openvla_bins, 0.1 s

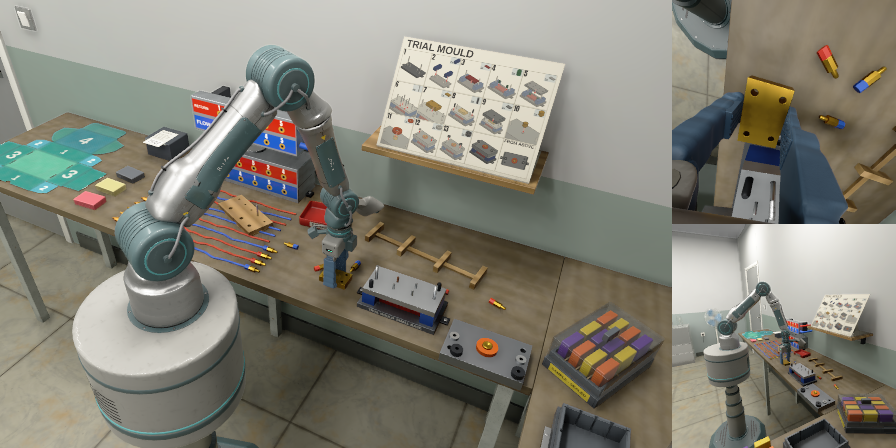R 10 130 1490, 0 77 63, 45 -57 69, 48. Camera 1059, 2 -80 -60

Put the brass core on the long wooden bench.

128 136 134 128 128 128 111
